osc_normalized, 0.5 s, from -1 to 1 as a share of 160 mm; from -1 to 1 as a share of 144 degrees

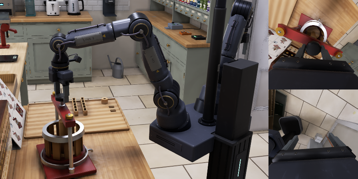R 182 -567 1166, 0 0 -100, 0 -100 0, 110. L 277 595 1157, 0 0 -100, -100 1 0, 53. Base. Camera -883 1291 1704, 68 -64 -36, -68 -73 3

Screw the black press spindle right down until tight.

[0.000, 0.000, 0.000, 0.000, 0.000, 0.000, -1.00, -0.001, 0.000, -0.002, -0.001, 0.000, -0.115, -0.14, 0.000, 0.000, 0.000]
